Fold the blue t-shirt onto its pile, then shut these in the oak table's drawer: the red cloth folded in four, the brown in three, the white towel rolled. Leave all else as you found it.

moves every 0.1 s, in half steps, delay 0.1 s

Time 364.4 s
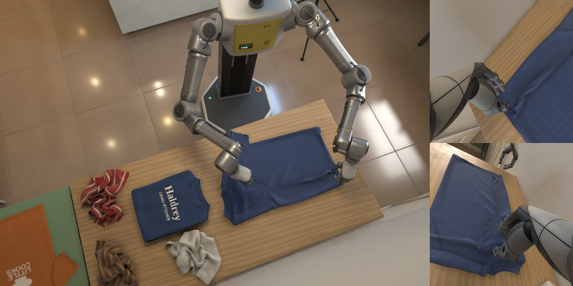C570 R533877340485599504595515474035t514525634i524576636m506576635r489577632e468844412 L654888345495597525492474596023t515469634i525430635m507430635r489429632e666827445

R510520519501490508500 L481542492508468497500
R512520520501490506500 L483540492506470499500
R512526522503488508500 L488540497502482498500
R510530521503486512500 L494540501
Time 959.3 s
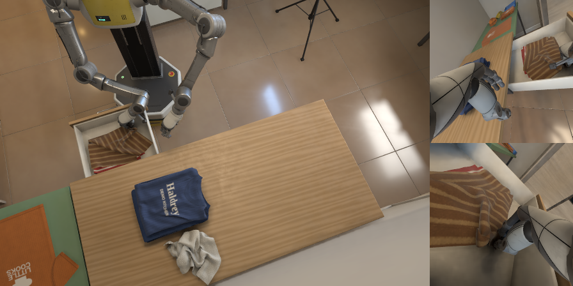C570 R371944435493600505407496463000t516538635i526555636m506553636r489551632e326875486 L444884406500600500565500576055t513485634i525414635m506413635r489413631e497777482

R496474502497496494500t503525490
R496474503497496494500t503525490
R494476503495498495500t503525490
R496476502495498495500t503525490
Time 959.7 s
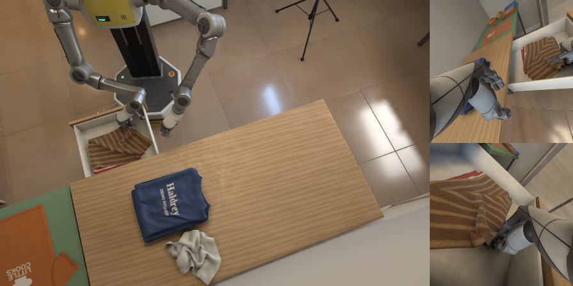C570 R370939435497600502408498461000t516539635i526555636m506553637r489551632e320876486 L444884407500600500565500576055t513485634i525414635m506413635r489413631e498777482

R496476502497496496500t503525490
R496484502t503525490
Rt503525490
Rt503525490
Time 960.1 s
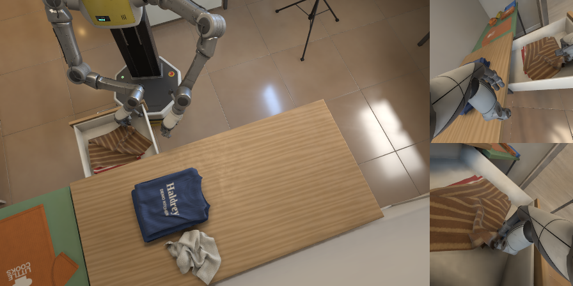C570 R370935435500600500409500459000t516539635i526555636m506553637r489551632e316876486 L444884407500600500565500576055t513485634i525414635m506413635r489413631e498777482

Rt503525490
R498496500t503525490e499494490
R498476496500494498500t503525490e487482472
R499454490500488498500t503525490e465442425
R493446489500484500500t503525490e461430419
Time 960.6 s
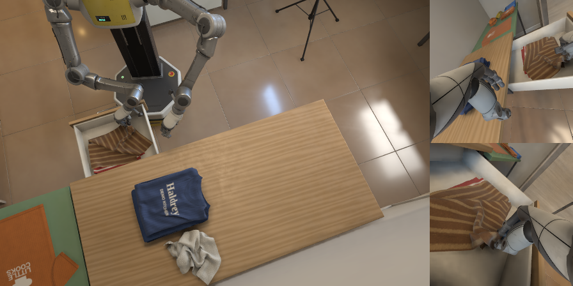C570 R370932434500600500410500456000t516539635i526555636m506553637r489551632e315875484 L444884407500600500565500576055t513485634i525414635m506413635r489413631e498777482

R491444489502484502500t503525490e469438438
R495442491502484500500t503525490e476444449
R495442491502486500500t503525490e477446453
R495444489502486500500t503525490e479448459
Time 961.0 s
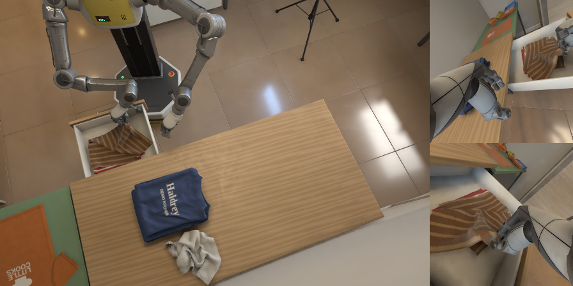C570 R369920431500600499416499446000t517539635i526555636m506553637r489551632e307861469 L444884407500600500565500576055t513485634i525414635m506413635r489413631e498777482

R495444489502484500500t503525490e480450463
R495444489502484500500t503525490e482454468
R493444489500484500500t503525490e481458474
R485448488498480500500t503525490e471456476
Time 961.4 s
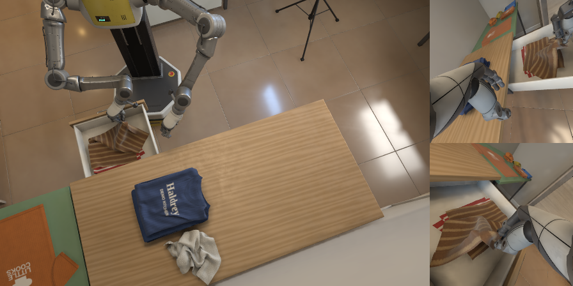C570 R368908429500600500423500436000t517539635i526555636m506553637r489551632e303851461 L444884407500600500565500576055t513485634i525414635m506413635r489413631e498777482

R475452489498476502500t503525490e463444473
R471454489498476504500t503525490e459432471
R471454489498476502500t503525490e459422471
R471456489498474502500t503525490e459422475
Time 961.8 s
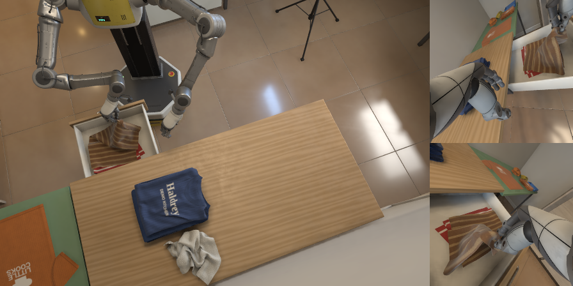C570 R363896425498600497438497422000t517539635i526555636m506553637r489551632e293834454 L444884407500600500565500576055t513485634i525414635m506413635r489413631e498777482

R469454488496474503500t503525490e457434485
R469454488496476503500t503525490e459446493
R471454489498476502500t503525490
R471456489498474502500t503525490
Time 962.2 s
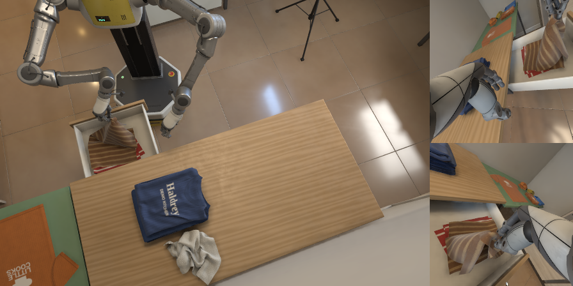C570 R357887422497600494454493412000t517539635i526555636m506553637r489551632e283822452 L444884407500600500565500576055t513485634i525414635m506413635r489413631e498777482

R469456488496474502500t503525491
R465464492496474502500t503525491
R461474493496472502500t503525490
R458478495494472499500t503525490
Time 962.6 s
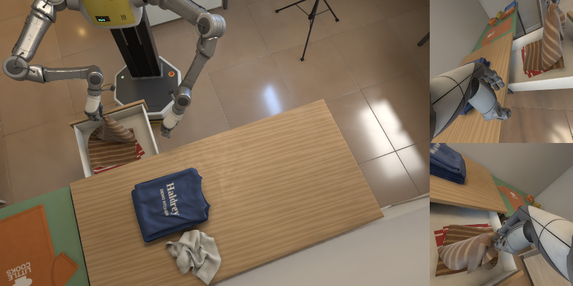C570 R350880420497599490471490405000t517539635i526555636m506553637r489551632e274815454 L444884407500600500565500576055t513485634i525414635m506413635r489413631e498777482

R456476495494472499500t503525490
R456478497494472499500t503524490
R458478495494472499500t503524490
R458478495496472500500t503524491
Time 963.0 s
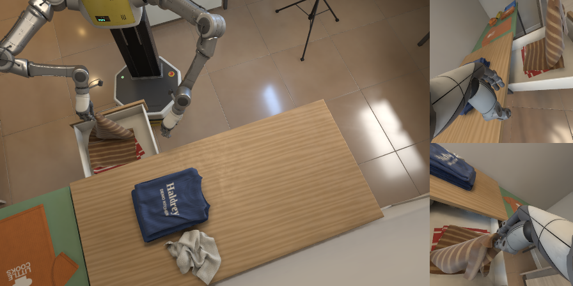C570 R341875418499599485492485401000t517539635i526555636m506553637r489551632e260808461 L444884407500600500565500576055t513485634i525414635m506413635r489413631e498777482

R458478495496472502500t503525491
R460482497496474500500t503524491
R462488497496476498500t503525491
R464490496496478498500t503524490
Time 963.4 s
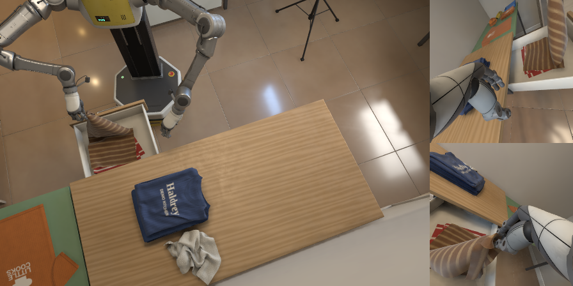C570 R333871417502598482512482402000t517539635i526555636m506553637r489551632e247802470 L444884407500600500565500576055t513485634i525414635m506413635r489413631e498777482

R464490496498478498500t503524490
R464490496498478498500t503524490
R464490496498478500500t503524491
R464490496498478500500t503524491
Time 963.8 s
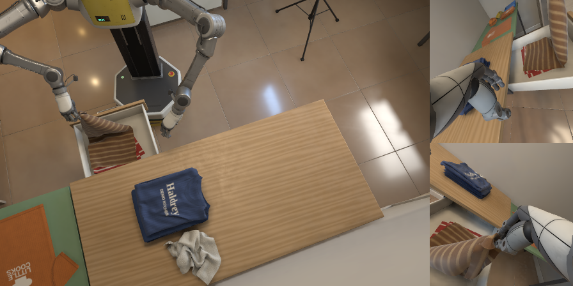C570 R324869415506598481531480407000t517539635i526555636m506553636r489551632e236796482 L444884407500600500565500576055t513485634i525414635m506413635r489413631e498777482

R466490498498480498500t503524491
R480492500498488498500t503524491
Rt503524491
Rt503524491
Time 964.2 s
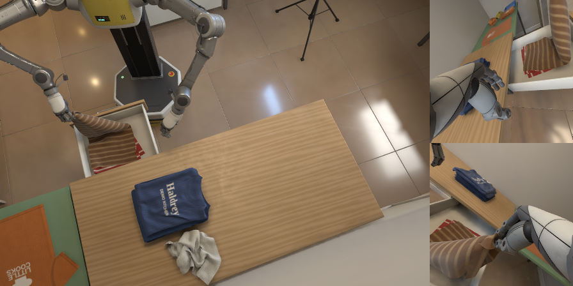C570 R320868414509598481540479411000t517539635i526555636m506553636r489551632e232793487 L444884407500600500565500576055t513485634i525414635m506413635r489413631e498777482

Rt503524491
Rt503524491
Rt503524491
R500500504500498500500t503524491
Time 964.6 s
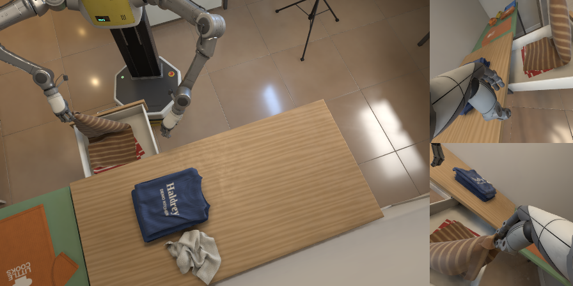C570 R320868414509598481539479411000t517539635i526555636m506553636r489551632e232793487 L444884406500600500565500576055t513485634i525414635m506413635r489413631e498777482

R502500504t503524491
Rt503524491
Rt503524491
Rt503524491
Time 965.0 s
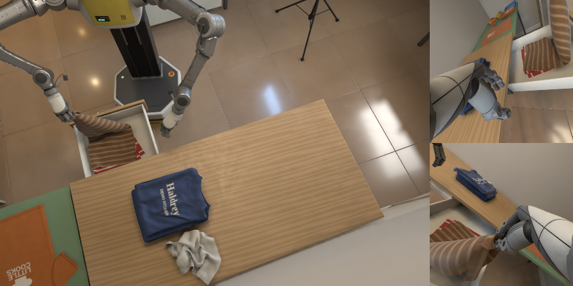C570 R320868414509598481540479411000t517539635i526555636m506553636r489551632e232793487 L444884407500600500565500576055t513485634i525414635m506413635r489413631e498777482

Rt503524491
Rt503524491
Rt503524491
Rt503524491
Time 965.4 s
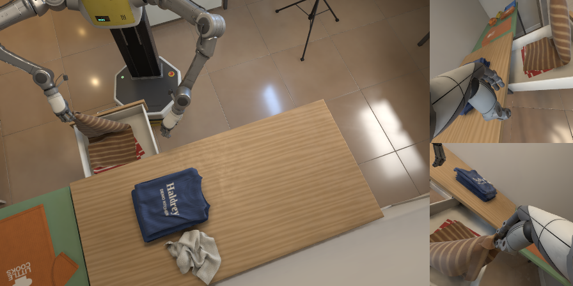C570 R320868415509598481540479411000t517539635i526555636m506553636r489551632e232793487 L444884407500600500565500576055t513485634i525414635m506413635r489413631e498777482

Rt503524491
Rt503524491
Rt503524491
Rt503524491
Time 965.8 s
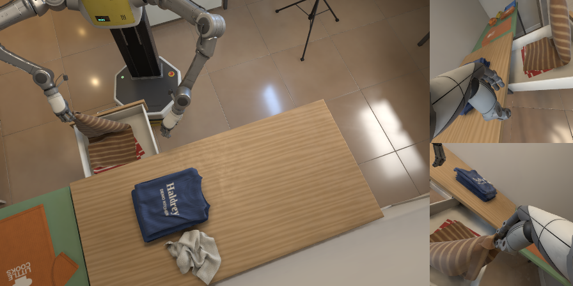C570 R320868414509598481540479411000t517539635i526555636m506553636r489551632e232793487 L444884407500600500565500576055t513485634i525414635m506413635r489413631e498777482

R498488498t503524491
R493472493498500500500t503524491
R487460488t503524491e497472506
R485456488498500500500t503524491e499468506
